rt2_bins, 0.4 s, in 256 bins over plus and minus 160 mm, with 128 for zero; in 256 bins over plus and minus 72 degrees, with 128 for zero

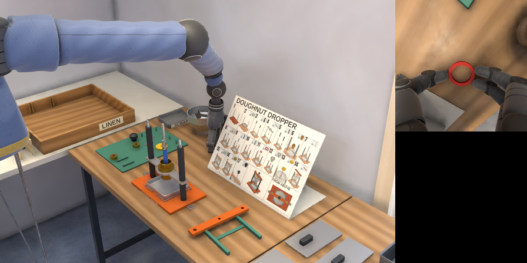R 928 -106 12, -2 2 -100, 87 49 0, 53, tips 0 -39 163, 15 37 165, -15 37 164. Base. Camera -269 -1366 1036, 58 66 -48, 74 -67 -3

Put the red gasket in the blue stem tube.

0 128 128 125 128 128 128 165 128 128 128 128 128 128 128 128 128 128 128 128
